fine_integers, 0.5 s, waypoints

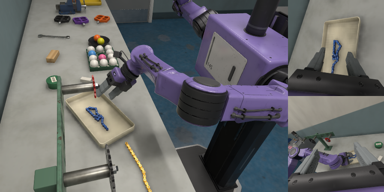R 347 -217 443, 79 54 -29, 47 -84 -28, 94. L 523 -101 92, 63 -12 -77, -76 -31 -57, 58. Base. Camera 587 541 641, -24 -72 -65, -96 26 8
34723,-21683,44289,-21537,-3242,-14602,9400,52348,-10109,9245,-21471,16339,-8788,5752,0,0,0

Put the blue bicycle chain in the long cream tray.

34747,-21709,44317,-21544,-3241,-14602,9400,48879,-10344,13991,-21413,16348,-8698,6552,3,0,0
